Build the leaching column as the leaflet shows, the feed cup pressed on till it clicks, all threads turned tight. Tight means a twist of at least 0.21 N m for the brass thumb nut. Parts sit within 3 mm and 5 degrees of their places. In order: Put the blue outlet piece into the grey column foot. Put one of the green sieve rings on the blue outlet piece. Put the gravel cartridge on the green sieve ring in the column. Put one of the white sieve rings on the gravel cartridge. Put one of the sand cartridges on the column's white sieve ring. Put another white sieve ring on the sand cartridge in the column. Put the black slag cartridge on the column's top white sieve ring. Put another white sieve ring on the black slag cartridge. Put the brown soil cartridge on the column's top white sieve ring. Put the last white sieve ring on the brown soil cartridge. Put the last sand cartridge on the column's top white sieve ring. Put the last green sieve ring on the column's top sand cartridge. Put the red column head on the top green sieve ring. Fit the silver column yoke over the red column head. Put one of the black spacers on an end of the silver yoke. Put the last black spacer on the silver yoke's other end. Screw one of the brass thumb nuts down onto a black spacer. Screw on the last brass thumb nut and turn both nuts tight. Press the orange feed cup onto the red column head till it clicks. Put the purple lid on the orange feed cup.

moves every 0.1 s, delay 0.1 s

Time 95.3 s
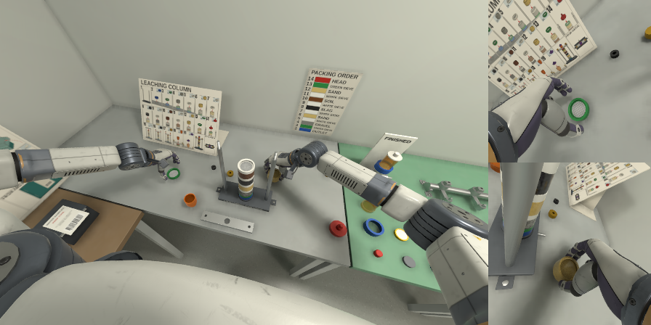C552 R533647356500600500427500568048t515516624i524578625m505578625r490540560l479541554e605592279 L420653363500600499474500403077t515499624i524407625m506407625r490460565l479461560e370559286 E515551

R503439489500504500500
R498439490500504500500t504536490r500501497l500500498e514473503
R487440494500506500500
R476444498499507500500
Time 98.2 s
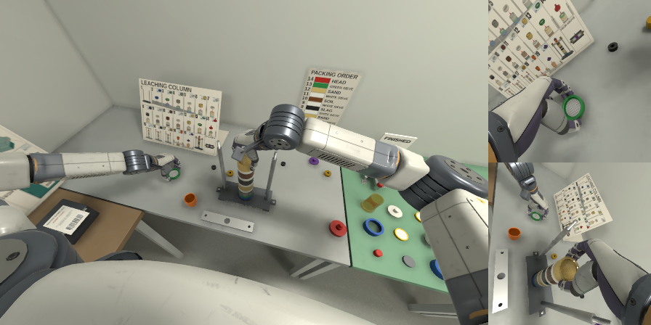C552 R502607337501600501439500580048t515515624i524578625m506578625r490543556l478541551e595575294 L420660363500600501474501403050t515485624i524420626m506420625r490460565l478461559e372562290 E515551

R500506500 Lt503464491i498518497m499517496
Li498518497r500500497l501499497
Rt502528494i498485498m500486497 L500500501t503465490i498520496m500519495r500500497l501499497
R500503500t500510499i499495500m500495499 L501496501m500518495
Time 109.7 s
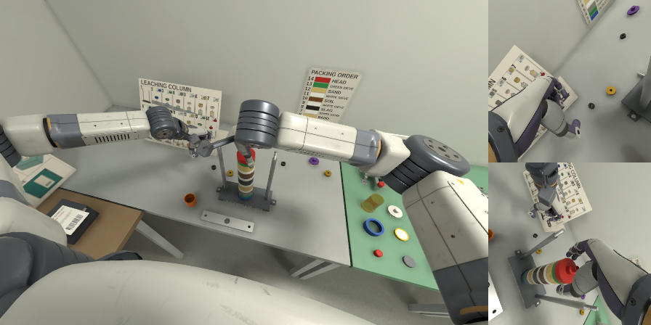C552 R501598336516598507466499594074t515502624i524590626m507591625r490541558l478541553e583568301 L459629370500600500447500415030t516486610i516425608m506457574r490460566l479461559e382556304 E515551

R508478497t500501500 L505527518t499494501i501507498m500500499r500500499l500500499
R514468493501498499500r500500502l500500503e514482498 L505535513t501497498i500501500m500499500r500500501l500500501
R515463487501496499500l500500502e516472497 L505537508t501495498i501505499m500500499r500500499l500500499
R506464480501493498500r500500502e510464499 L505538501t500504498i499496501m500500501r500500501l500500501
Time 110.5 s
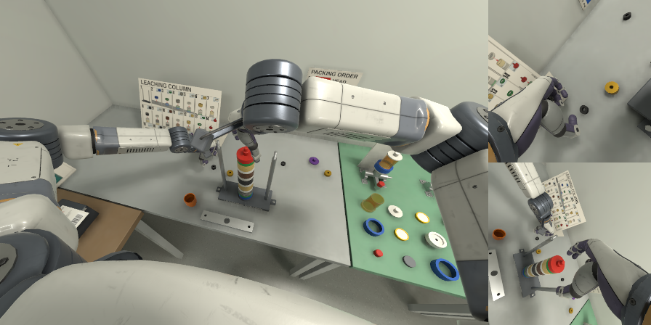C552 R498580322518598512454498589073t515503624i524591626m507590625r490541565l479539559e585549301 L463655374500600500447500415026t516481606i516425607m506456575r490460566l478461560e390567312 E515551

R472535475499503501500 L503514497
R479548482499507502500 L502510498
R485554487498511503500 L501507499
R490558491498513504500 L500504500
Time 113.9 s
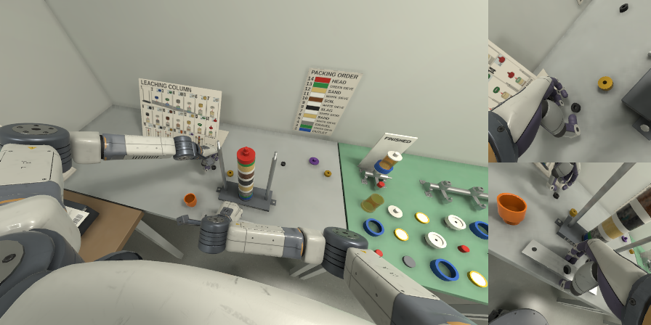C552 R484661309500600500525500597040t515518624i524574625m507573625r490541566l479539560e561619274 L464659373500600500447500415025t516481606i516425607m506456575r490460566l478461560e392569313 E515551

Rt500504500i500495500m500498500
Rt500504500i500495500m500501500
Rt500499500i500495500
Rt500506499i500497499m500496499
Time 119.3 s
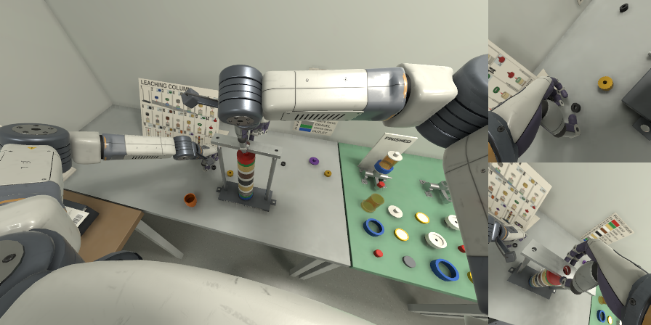C552 R502588337500600499526501597031t515523624i524568625m506568625r490543556l478542551e578536302 L464659373500600500447500415025t516481606i516425607m506456575r490460566l478461560e392569313 E515551

hold
hold
R500505500
R500511500
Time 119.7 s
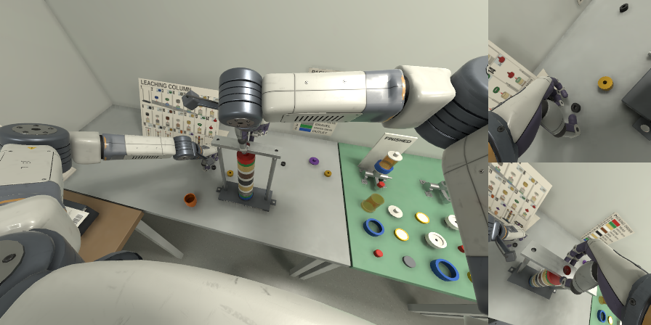C552 R502589337500600499526501597031t515523624i524568625m506568625r490543556l478542551e578536302 L464659373500600500447500415025t516481606i516425607m506456575r490460566l478461560e392569313 E515551

R500516500500500499500
R499514500
hold
R499502500
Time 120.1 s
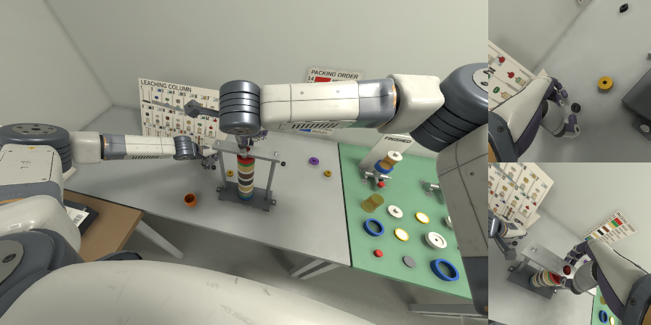C552 R502594337501600499526501597031t515523624i524568625m506568625r490543556l478542551e578539302 L464659373500600500447500415025t516481606i516425607m506456575r490460566l478461560e392569313 E515551

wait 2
Rt501510498i499495499m500495498
R500499500t499500500i500499500m500499500
Rt500498500i500502500m500502500
Rt500496500i500504500m500504500
R500498500t500491500i500512500m500512500r500499502l500499501
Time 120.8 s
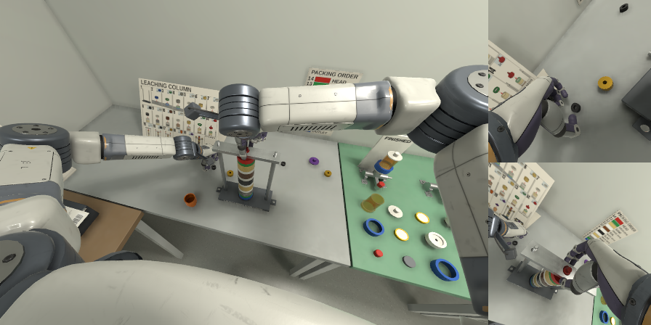C552 R502594337501600499526501597036t515519624i524570626m507571625r490543556l478542551e578539302 L464659373500600500447500415025t516481606i516425607m506456575r490460566l478461560e392569313 E515551

R501497500t500491500r501497503l501497503
R503492502500498500500t500496500i500507500m500507500r500498506l501498505
R507486505500497500500r500499504e508491496
R516480514500494500500r500500503e518488492
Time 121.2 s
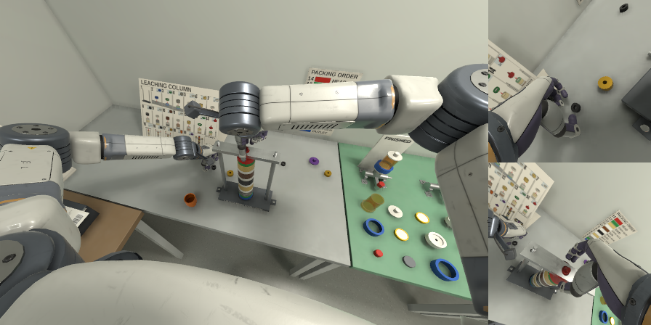C552 R502592337501600499524501597053t515512624i524580626m507581626r490540560l478539554e579537302 L464659373500600500447500415025t516481606i516425607m506456575r490460566l478461560e392569313 E515551

R527480523500493500500r500500502l500501503
R535490531500491500500r500500502
R538502535500490500500r500500502l500500502
R536520536500488500500r500500502l500500501
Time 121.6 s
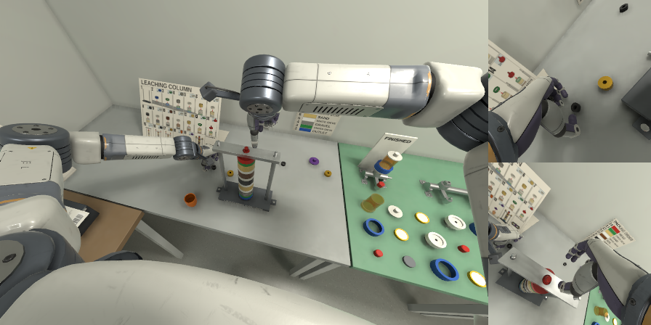C552 R514587348501600499513501599053t515513624i524580626m507581626r490540563l478540558e590537298 L464659373500600500447500415025t516481606i516425607m506456575r490460566l478461560e392569313 E515551

R533532534500488501500r500500502
R530541530501488501500r500500502l501500501e524527491
R527545527501488501500e519525492
R526547525501488500500
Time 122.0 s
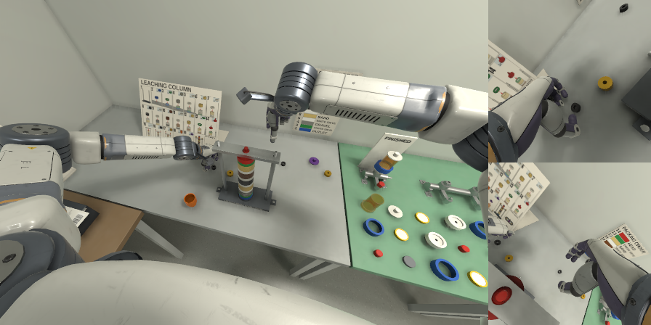C552 R525598359501600499499501600052t515513624i524581626m507581626r490540565l478540559e600546294 L464659373500600500447500415025t516481606i516425607m506456575r490460566l478461560e392569313 E515551

R525549524501488500500l500499501
R524550522501488500500
R524551521501488501500
R524551519500489501500e504527495
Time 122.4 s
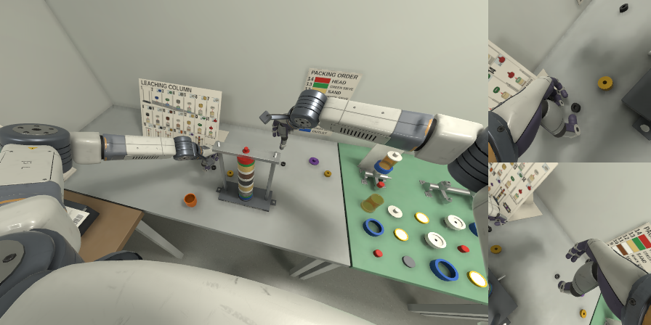C552 R535618368501600499482501598052t515513624i524581626m507581626r490540566l478539560e603558292 L464660373500600500447500415025t516481606i516425607m506456575r490460566l478461560e392569313 E515551

R523551518500491501500e500525497
R520548517501492500500e496524499
R517545515501494500500e494522500
R513533511501496500500
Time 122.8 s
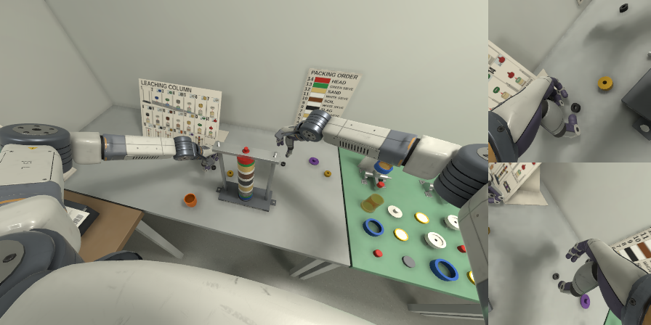C552 R544639376500600500469500595052t515513624i524581626m507581626r490540566l478539560e602567291 L464659373500600500447500415025t516481606i516425607m506456575r490460566l478461560e392569313 E515551

R509523507
R505513504500498500500
R503508503
hold
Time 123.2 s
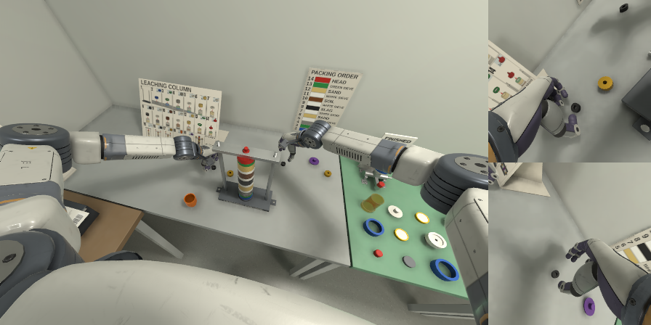C552 R547646378500600500466500594052t515513624i524581626m507581626r490540566l478539560e601571292 L464659373500600500447500415025t516481606i516425607m506456575r490460566l478461560e392569313 E515551

hold
hold
hold
L500509500t500495500i500505500
L499518500
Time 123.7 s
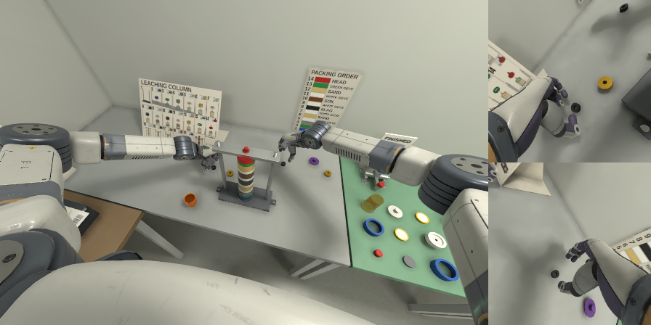C552 R547646378500600500466500594052t515513624i524581626m507581626r490540566l478539560e600571292 L464660374500600500447500415024t516480606i516426607m506456575r490460566l478461560e392570313 E515551

L499520500
L500514500i500505500
L500507500
Lt501498500i501505500
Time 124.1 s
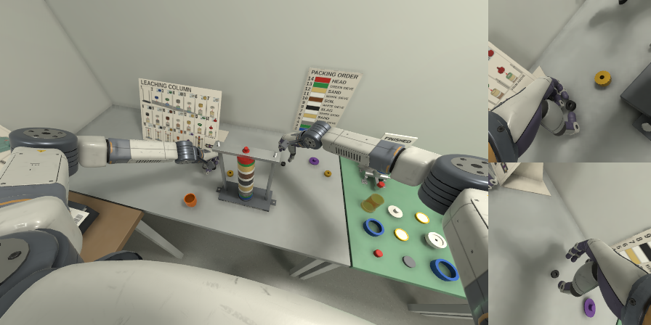C552 R547646378500600500467500594052t515513624i524581626m507581626r490540566l478539560e600571292 L464666373500600500447500415017t516476606i517433607m506456575r490460566l478461560e394573313 E515551

Lt501497500i501505500
L500501500t501497500i501505500
Lt500496500i500505500
Lt500496500i500505500
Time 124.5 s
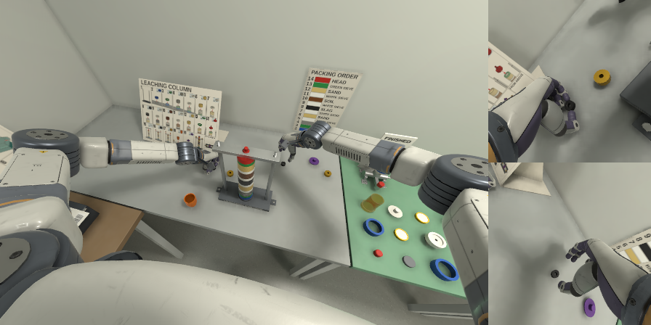C552 R547646378500600500467500594052t515513624i524581626m507581626r490540566l478539560e600571292 L464666373500600500447500415011t517473607i518438608m506456575r490460566l478461560e394573313 E515551

Lt500500499i500501500
Lt500498498i500502498m500500497r500500498l501500498
L500501500r500500497
Rt500499500i499501500m500499499 Lt501496499i501504499m500500497l501500497
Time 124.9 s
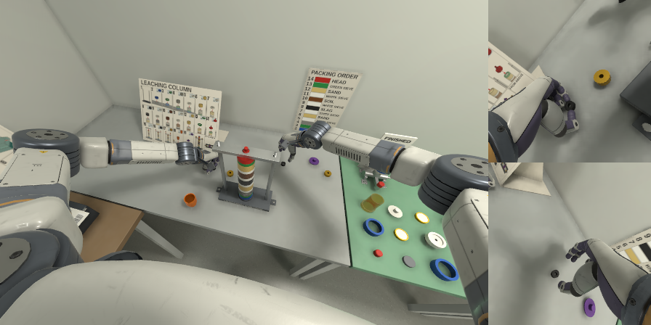C552 R547646378500600500467500594052t515513624i524581626m507581626r490540566l478539560e600571292 L464666373500600500447500415009t517471606i518439607m506456572r490460565l479461559e394573313 E515551

Rt500494501i498507501m499489495 Lm500500497r500500497l501500497
Rt500485501i495516501m498471479 Lm500500497r500500497
Rt500479499i494521498m499466460 Lt500498499m500500497l500500498
Rt501481498i494517497m501477458 Lm500500497r499500497l500500498
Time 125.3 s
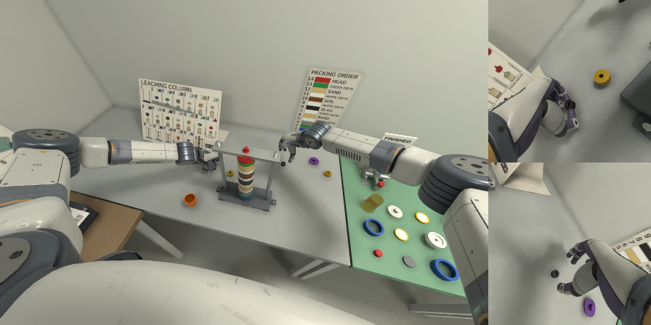C552 R547646378500600500467500594060t515499625i519596626m505552603r490540566l478539560e600571292 L464666374500600500447500415008t518470606i518438608m506456569r491460561l479461555e394573313 E515551

Rm501491475
Rt500495499 Lm500500497r500499498l500499498
Rm500500495
hold
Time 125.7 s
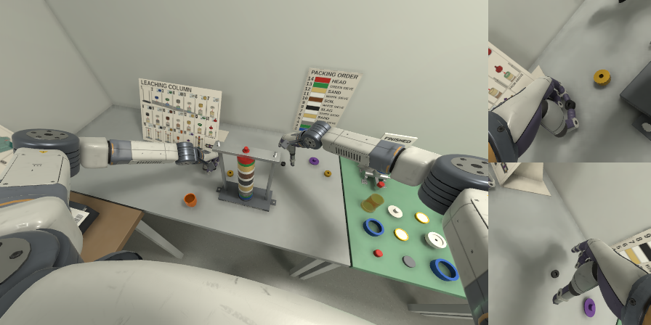C552 R547646378500600500467500594072t515487623i516606624m506543577r490540566l478539560e600571292 L464666374500600500447500415008t518470606i518438608m506456565r490459559l479460553e394573313 E515551

R499497500t500512502i499483501 L499495500t499499499i500505498m500499499r499499499l500499499
R498492500500501500500t500514501i499483499 L498485499
R494487499t500514501i500485496 L494469498500499500500
R489486498501501500500i501487483 L488455496500498500500e481474489
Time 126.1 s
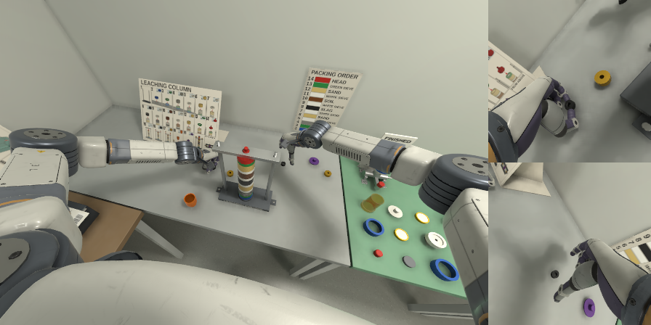C552 R546643378500600500467500595051t515500626i515588623m506544574r490540566l478539560e601570292 L463661373500600500448500415009t517470606i518439608m506455564r490458558l478459552e391570312 E515551

R483489497501501500500i501489485 L484445494e477470484
R480495496500502500500t500500497i501491489 L483441492500498500500e476471480
R480504496t500505493i500497497 L488440489500497500500e477475478
R482512497500502500500t501511485i500498499 L495440486500495500500e482478481
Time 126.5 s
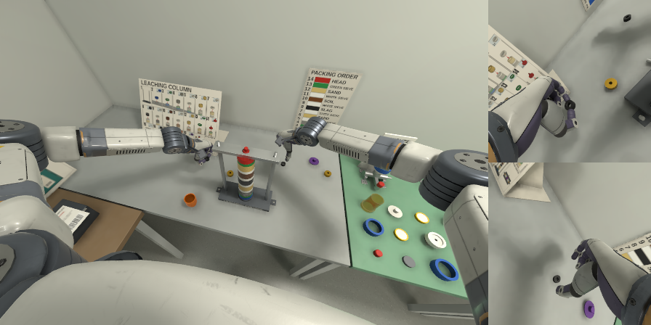C552 R539641377500600500469500595039t515506623i516575608m506544574r490540566l478539560e599569293 L457639370500600501450501413009t517470606i518439608m506455564r490458558l478459552e382560305 E515551

R488520498500502500500t501511484 L505441482500493500500
R495524499500502500500t500509488 L514443480499491500500
R504526501500503500500t499498503i500497499m500500499r500500499l501500499 L521446478499490500500
R512527503500503500500t499498502i500499500m501500500r500501500 L525446478500490500500
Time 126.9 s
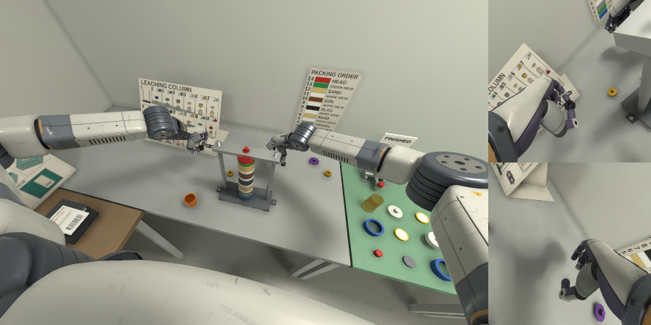C552 R536648377500600500471500596027t516518607i516575607m506544574r490540566l478539560e595574294 L460619364500600501459501409009t517470606i518439608m506455564r490458558l478459552e379554301 E515551

R517523504500503500500t500502498r500501500e500509497 L527448477500491500500
R520518504500503500500t501507494i500498500m500500499r500500499l500501499e502506497 L528450475500492500500
R519513503m500500497r500500497l500500497e504503496 L529454471500493500500
R517510502t501501499i500501500m500500501r500500501l500500501 L529459469500494500500
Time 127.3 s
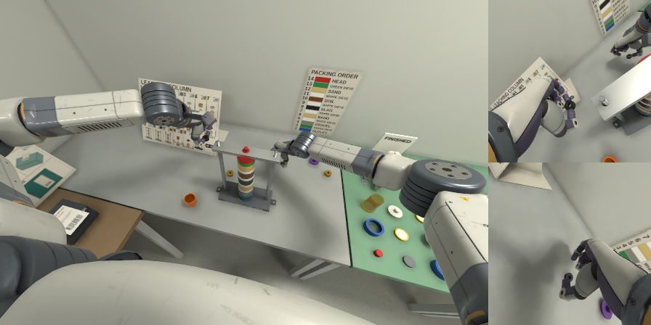C552 R543657378500600500476500597022t516521606i517572607m506544573r490540564l479539558e595577293 L472597353500600501471501404009t517470606i518439608m506455564r490458558l478459552e383548306 E515551

R512507501t500499500 L525469472
R509504502m500500502r500500502l500500502 L519480478499498500500e514485513
R505503501 L512488485
R503501501 L507493491
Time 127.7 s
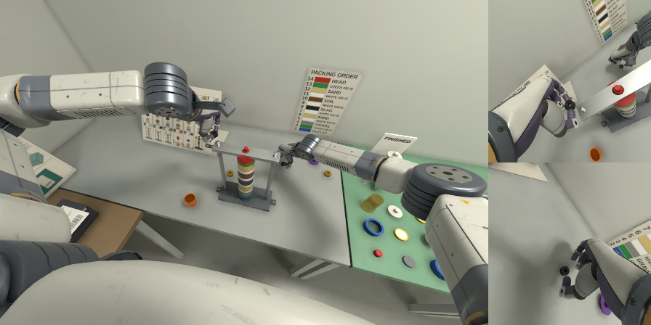C552 R547659379500600500476500597024t516520606i517574607m507544574r490540566l479539560e596578292 L479588344500600501475501403009t517470606i518439608m506455564r490458558l478459552e389542311 E515551

R501501500 L503497496500500500500
hold
L500500500
R500500500
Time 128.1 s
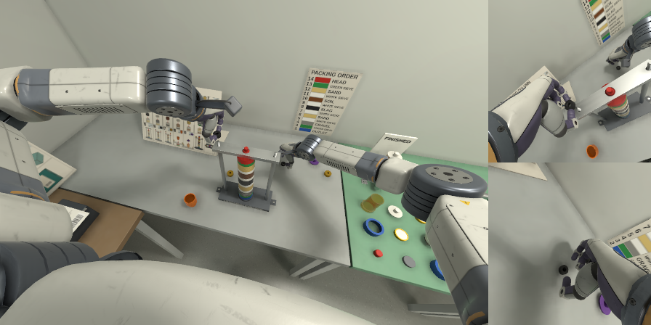C552 R547659379500600500476500597024t516520606i517574607m506544574r490540566l479539560e596578292 L480587343500600501475501403009t517470606i518439608m506455564r490458558l478459552e390542312 E515551

hold
R500502500t500504500i500495500 L500501500
R500509500 L500504499501500499500
R500517500 L500508499502500499500
R500519500t501503500i501495500 L500510499502500499500
R500514500 L500511500502500499500
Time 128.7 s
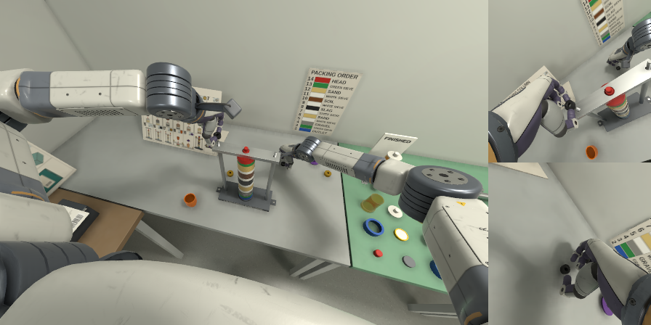C552 R547664379500600500476500597017t516524606i517568607m506544574r490540566l479539560e594581292 L480589342501600503475503403009t517470606i518439608m506455564r490458558l478459552e389543312 E515551

R500507501t501502500i501495500 L500510500
R500503500t500502500i500496501 L500508500
Rt500503500i500496501 L500508500
Rt500504500i500495500 L500510500
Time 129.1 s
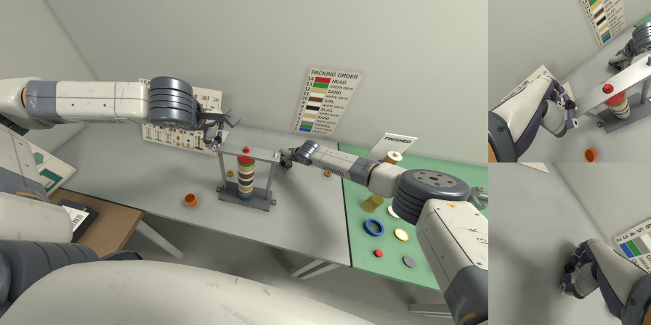C552 R547666379500600500476500597012t517526607i518563608m506544574r490540566l479539560e594583292 L480592342502600504475505403009t517470606i518439608m506455564r490458558l478459552e389545312 E515551

R500501500t500504500i500495500 L500511500
Rt500500499i500499499 L500510500
Rt500502498i500498498m500500498r500500499l500500499 L500507500
Rt501503498i501497498m500500497r500500497l501500497
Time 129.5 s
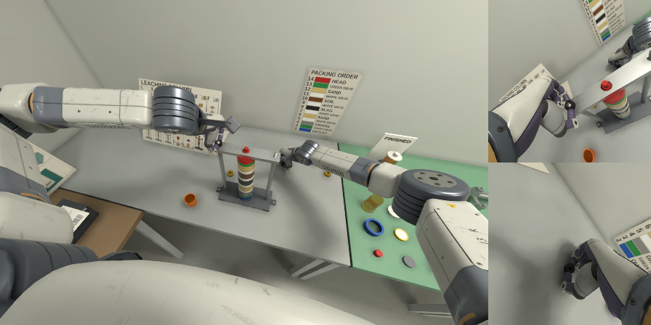C552 R547666379500600500476500597009t517528606i518561607m506544574r490540566l479539559e593583292 L480596342502600504475505403009t517470606i518439608m506455564r490458558l478459552e389547312 E515551

Rt501504499i501496499m500500497
Rm500500497r500500497l501500497
Rm500500497r500500497l500500497
R500495500500501500500m500500497r500500497 Lt500499500i501503499
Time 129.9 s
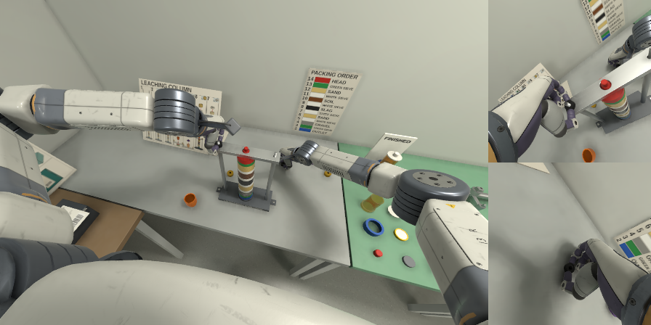C552 R547666379500600500476500597007t518530606i518561608m507544570r490540562l479539556e593583292 L480596342502600504475505403009t517470606i518439608m506455564r490458558l478459552e389547312 E515551

R500485499m500500497r500500497l500501498 L500500500t501500500i500501500
R499470497500503500500 Lt500502500i500498500
R497456492500505500500m500500497r500501498l500501498e519475498 L500500500t499505502i499496500
R496447487500508500500e522471496 L500499500t499510500i499489499m500501502r500500502l500500502
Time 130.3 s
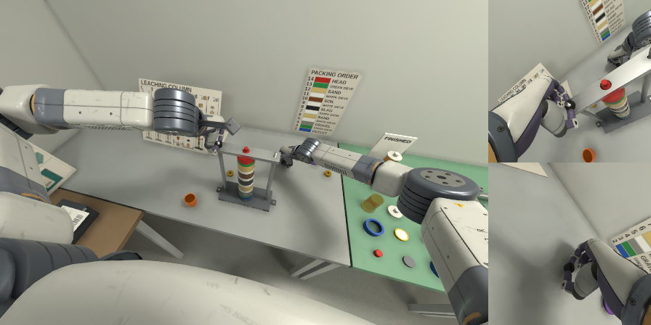C552 R547659378500600500478500598007t518530607i518562608m507544567r490540559l479540554e598577291 L480596342502600504475504403011t517471606i518437608m506455564r490458558l478459552e389547312 E515551

R494443483500509500500e521471495 Lt499511501i499488499m500501505r500501504l500500503
R493443481500510500500m500501499r499501499l500501499e518472495 L499497502t499510500i499492499m500501507r500500504l500501503
R493443480500510500500e515471496 L497492504500501500500t500501500i500499500m500500506r500500504l500500503
R493444478499510500500e513470496 L489490512500503500500t500497499m500500505r500500502l500500502
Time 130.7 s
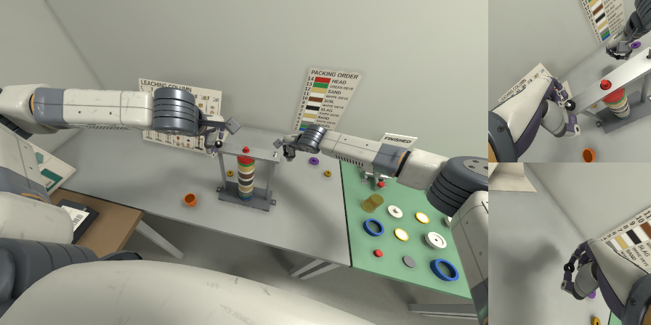C552 R544634370500600501492499600008t518530607i518562608m507545565r490542558l478541552e606566289 L480595343502600504475504403027t516483607i517426607m506457571r490459562l478460556e389546311 E515551

R492444476499509500500 L479492522499504500500r500500502
R491446473499509500500 L469500532499505501500r500500502l501500501e477502476
R490448471499509500500 L463509538499505501500t500499500
R488449469499509500500 L463523536500506500500l500500501
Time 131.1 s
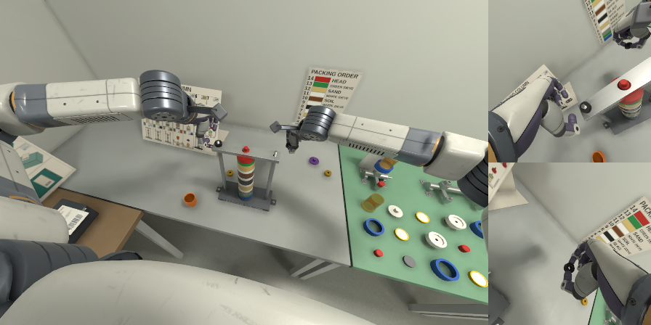C552 R542613360500600501505499600008t518530607i518562608m507545564r490542558l478541552e609556288 L470594354501600503468503405023t516479606i517427607m506457574r490459565l478460558e381547304 E515551

R486451467499509500500 L467538528499507500500r500501501l500501501
R482454465499509500500e495473503 L475550517499508501500
R477459462499509500500e490473506 L482557508499508501500
R473466461499508500500e485475509 L488558501500509501500l501500501
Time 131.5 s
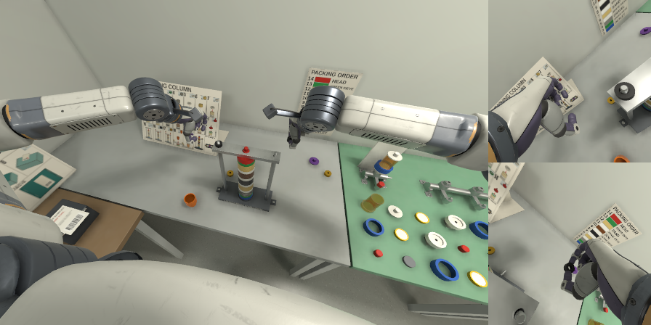C552 R535595347500600501517499599008t518530607i518562608m507545564r490542558l478541552e608546288 L459611362501600501459501409022t516479606i517427607m506457574r490460566l478461559e377552298 E515551

R471475461499507500500 L492554498500510501500
R473483467499505499500 L495543498500509501500l501500501
R478490475499503499500 L497531499499507500500
R486495485499502500500 L498519500
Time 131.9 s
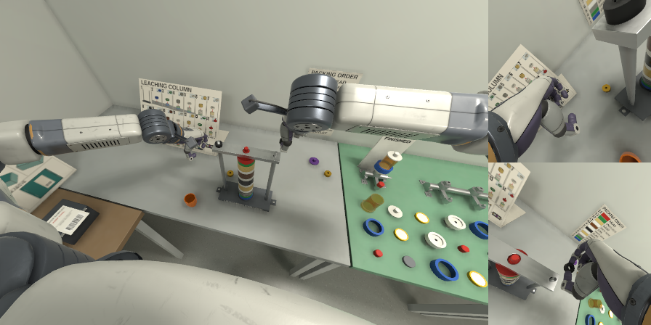C552 R525588334500600501524498597008t518530607i518562608m507545564r490542558l478541552e601540292 L457629361500600500449500414022t516479606i517427607m506457574r490460566l479461560e377557298 E515551

R492498491 L499511500
R496499495 L500505500
hold
hold
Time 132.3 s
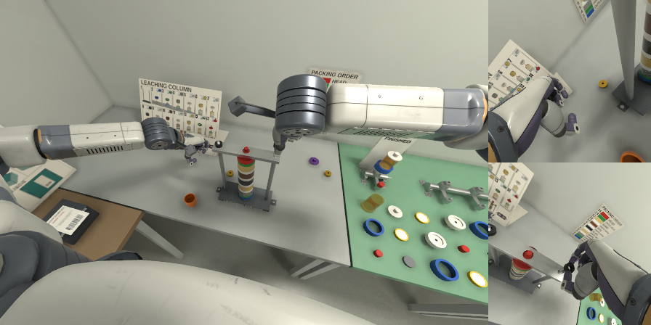C552 R523587331500600501525499597008t518530607i518562608m507545564r490542558l478541552e599540293 L456632361500600500448500415022t516479606i517427607m506457574r490460566l479461560e377557298 E515551

L499500500
hold
hold
Lt501502504i500497506m500500504
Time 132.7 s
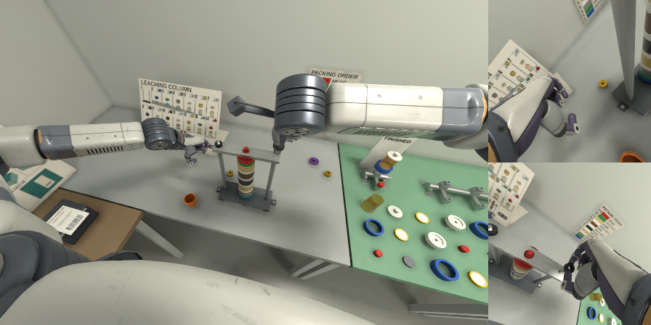C552 R523587331500600501525499597008t518530607i518562608m507545564r490542558l478541552e599540293 L456632361500600500448500415022t516479606i517427607m506457574r490460566l479461560e377557298 E515551

Lt502510513i501487515m499496522
Lt501522517i503475516m498475542
Lt500529512i504473509m499451544
Lt500523504i506485503m501443528
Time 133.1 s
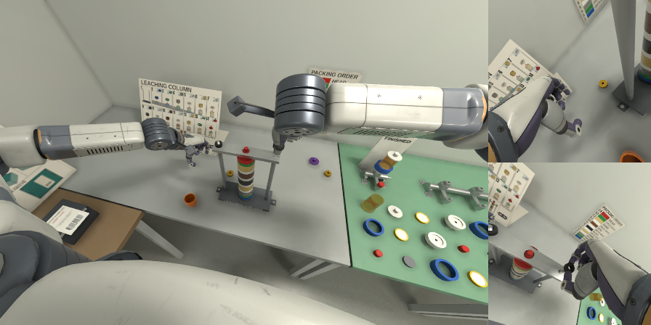C552 R523587331500600501525499597008t518530607i518562608m507545564r490542558l478541552e599540293 L456632361500600500448500415080t517505624i520398625m504423622r490460566l479461560e377557298 E515551

Lt498512499i504495500m502463508
Lt498504499i503498500m501481500
hold
hold
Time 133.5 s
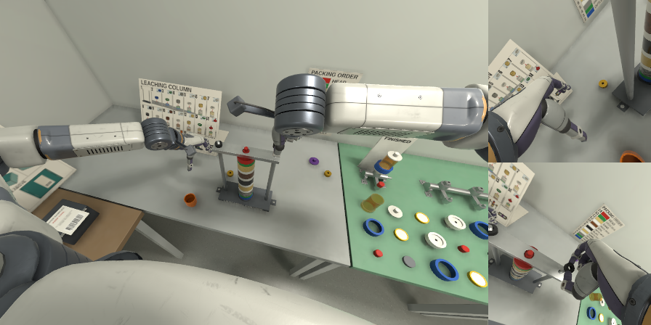C552 R523587331500600501525499597008t518530607i518562608m507545564r490542558l478541552e599540293 L456632361500600500448500415096t516512623i524396625m506394625r490460566l479461560e377557298 E515551

R500508499501500499500 L504493503500504500500t499495501i500505500m500507500
R501515498501500498500 L508487508500509500500t499488501i500512500m500512500
R501517498 L515484516500514500500t500486501i500510500m500512500
R501512500 L520489522500517500500t500487500i500506498m500512500e516492522
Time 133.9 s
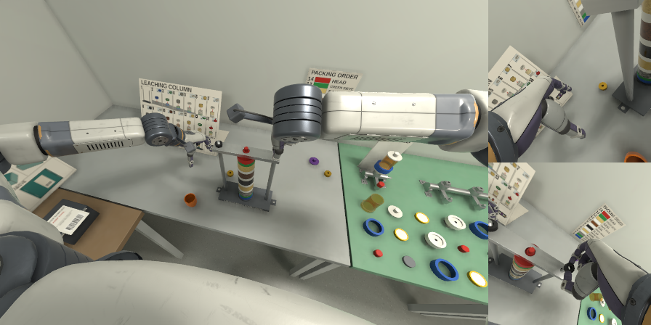C552 R523592331502600502525498597008t518530607i518562608m507545564r490542558l478541552e599542294 L460628365500600500437500422078t515499624i523408626m506406625r490460566l479461560e378556300 E515551

R500509501 L524501524500519500500t500488500i500508499m500512500
R500510500 L524515522500520500500t500488500i500511500m500512500
R500511500 L523529515500520500500t500494500i500506500m500505500
R500510500 L523536508501520500500t500496500i500505500m500505500
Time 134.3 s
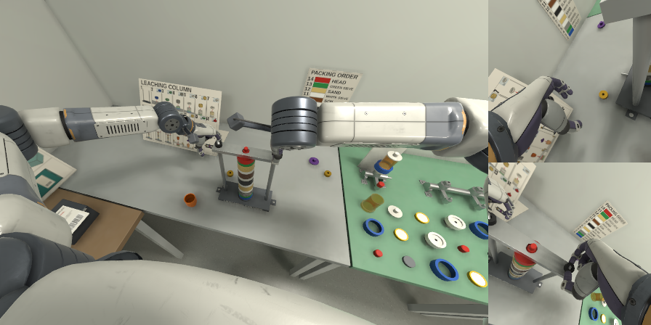C552 R523596331502600501525498597008t518530607i518562608m507545564r490542558l478541552e599544294 L469634372500600499419499441055t515488624i523417625m506418625r490460566l479461560e387557311 E515551

R500506500t499501499i501495498r500501500 L525541497501519500500i500501500m500501500
L527542488501519500500t500494500i500504500m500504500r500500498l500500498
L527537481500516500500t500499500i500501500m500501500r501500500l500501500
L524529480500513500500t500495500i500504500m500504500r500500499l500500499e516514510
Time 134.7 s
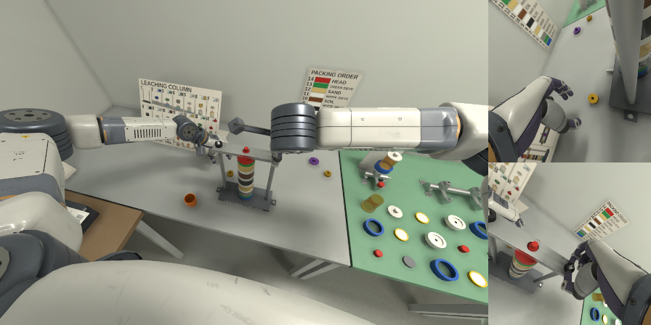C552 R523596331502600502525498597008t517530606i519561608m507545564r490542558l478541552e599545294 L479649368500600500408500462049t515484624i523420625m506421625r490460565l479461559e396565317 E515551

Re500497500 L518520484500509500500t500502500i500501500m501500500r500500501l500500501e511508507
L513513489500506500500
L508507494500503499500i500499500
L505504496500502499500t500501500m500499500
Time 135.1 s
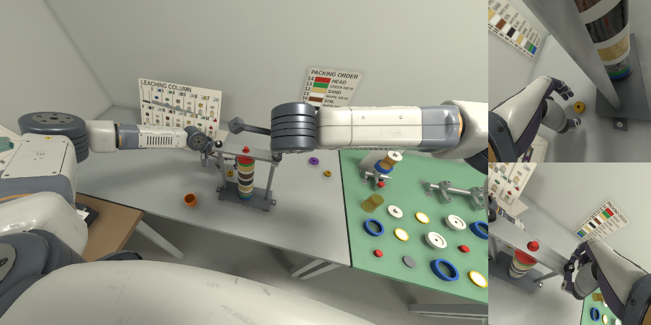C552 R523596331502600502525498597008t517530606i519561608m507545564r490542558l478541552e599544294 L484654364500600500405500469050t515486624i523421625m507421625r490460566l478461559e400568319 E515551

R500501500
hold
hold
Ri500497499 L499509500t500495500i500505500m500505500
R500500500t501500500i500499500 L499517500
